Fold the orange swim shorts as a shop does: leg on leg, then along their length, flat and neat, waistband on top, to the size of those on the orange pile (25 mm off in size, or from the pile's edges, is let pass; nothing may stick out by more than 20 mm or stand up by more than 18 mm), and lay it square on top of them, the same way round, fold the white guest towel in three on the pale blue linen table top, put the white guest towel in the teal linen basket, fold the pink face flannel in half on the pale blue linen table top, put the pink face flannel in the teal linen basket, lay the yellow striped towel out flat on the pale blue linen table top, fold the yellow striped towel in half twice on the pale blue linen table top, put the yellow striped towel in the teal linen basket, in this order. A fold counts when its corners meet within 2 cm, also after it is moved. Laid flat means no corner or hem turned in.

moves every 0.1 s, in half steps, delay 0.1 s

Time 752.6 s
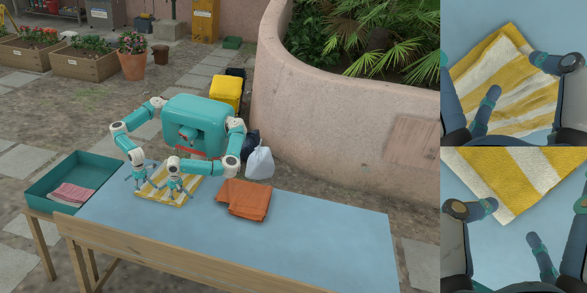C533 R408807615502600508471508405048t500469623i592500612m500531623r404500608e371755679 L460808599502600508467508406048t500531623i596500609m500470623r407500611e529759611

R484512495502502498500 L488510484502494498500r498500498
R484506497500506500500i506500495 L498506490
R494498504i505500496 Lr496500497
R498498506500504500500 Lr497500497
R494502504 L498500504r497500497
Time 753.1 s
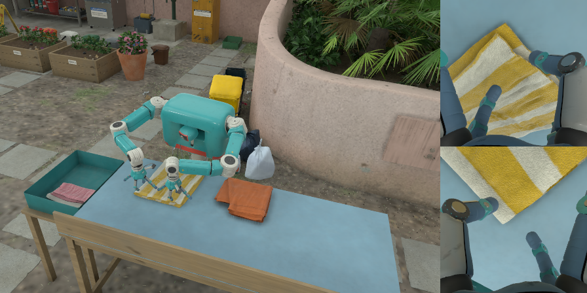C533 R406808614503600508471508405048t500469623i595500610m500531623r404500608e371755679 L458808597503600508469509405048t500531623i596500609m500470623r407500611e528759611

R492504502
R500502504 L498502504 B500500500
R504504506 L502504506
R504506504500498500500 L504508506
R498512502 L502512504
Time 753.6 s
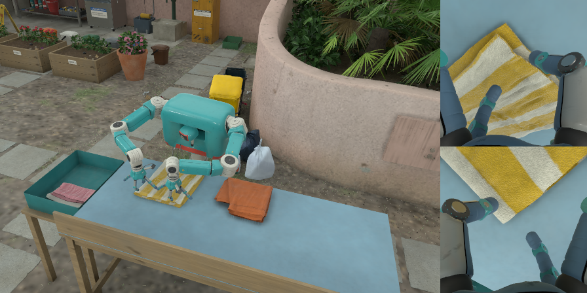C533 R406809614503600508470509405048t500469623i597500608m500531623r404500608e371755679 L458809597503600508469509405048t500531623i596500609m500470623r404500608e528759612

R498516500 L500514504502500498500
R498520500502500498500 L500518504
R500520500 L500520504502500500500
R502522502 L500522504
R502522502 L500520506
